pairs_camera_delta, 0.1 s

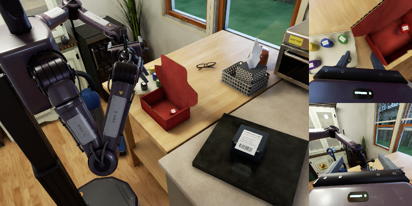R -121 -251 973, -15 -57 81, 98 -21 3, 110. L -47 -147 1349, 51 66 55, -2 65 -76, 64. Base. Camera 887, -10 -76 -64

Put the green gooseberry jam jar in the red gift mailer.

R: position x=+0 y=+0 z=+0 | L: position x=+3 y=-26 z=+38 rotation rx=+0.8 ry=+5.6 rz=+4.3 | base forward=+0 left=+0 turn_left=+0.0
